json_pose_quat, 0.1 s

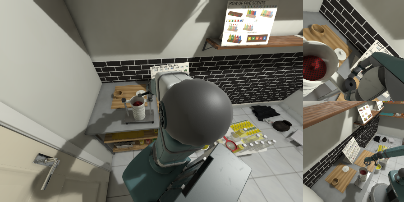R 389 -184 1065, 0 0 -100, 85 -52 0, 14, tips 8 26 125, 21 65 125, 6 45 69. Base. Head -39 49. Camera 0 123 1598, 51 -42 -75, -63 -77 0
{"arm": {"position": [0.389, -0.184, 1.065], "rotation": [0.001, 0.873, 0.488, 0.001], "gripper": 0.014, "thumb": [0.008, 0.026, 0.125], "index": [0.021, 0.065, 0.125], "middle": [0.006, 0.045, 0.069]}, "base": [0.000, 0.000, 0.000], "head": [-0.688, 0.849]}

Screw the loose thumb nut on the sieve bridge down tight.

{"arm": {"position": [0.388, -0.184, 1.066], "rotation": [0.001, 0.873, 0.488, 0.000], "gripper": 0.000, "thumb": [0.019, 0.040, 0.122], "index": [0.017, 0.054, 0.122], "middle": [0.006, 0.045, 0.068]}}
